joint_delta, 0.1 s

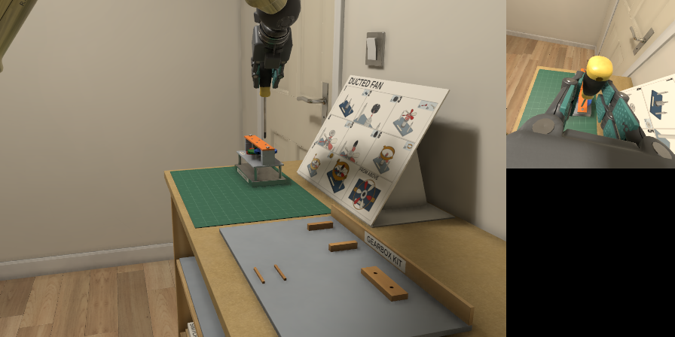R joints 160 26 1 97 29 -31 107, 851 -312 276, 61 49 -63, 61 -79 -3, 32. Torso joints 484. Base. Camera -169 -917 360, 82 52 -25, 53 -85 -1

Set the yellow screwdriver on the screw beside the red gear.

R500501500500500500499488 B500500500
